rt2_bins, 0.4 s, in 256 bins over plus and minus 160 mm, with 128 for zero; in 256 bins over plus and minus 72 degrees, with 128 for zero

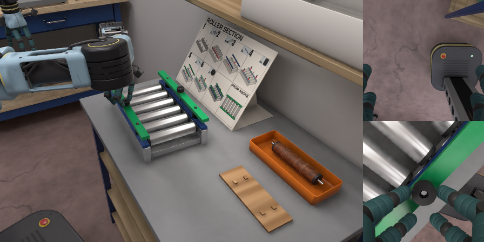R 431 -193 925, 0 0 -100, -92 -39 0, 27, tips 18 -21 131, 19 22 131, -19 15 131, -19 -16 131. L 329 291 993, 0 0 -100, 0 -100 0, 112, tips 19 66 131, 19 -66 131, -19 -66 131, -19 66 131. Base. Camera -52 -954 1482, 57 57 -59, 71 -71 0

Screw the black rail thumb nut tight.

0 141 124 128 129 128 37 244 128 142 123 128 108 120 128 111 119 128 144 120 128 128 128 128 128 128 0 128 128 128 128 128 128 128 128 128 128 128 128 128 128 128
